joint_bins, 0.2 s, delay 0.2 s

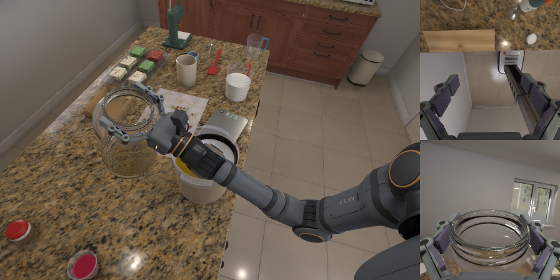R joints 9 5 113 -40 -13 36, 649 -264 487, 91 -13 38, -17 -98 9, 102. L joints 1 138 117 135 -72 18, 404 337 451, 0 0 -100, 0 -100 0, 106. Torso joints 928. Camera 381 63 835, 12 -63 -76, -96 -27 7

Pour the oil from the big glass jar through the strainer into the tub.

121 158 133 76 113 186 220 128 128 128 128 128 128 255 128
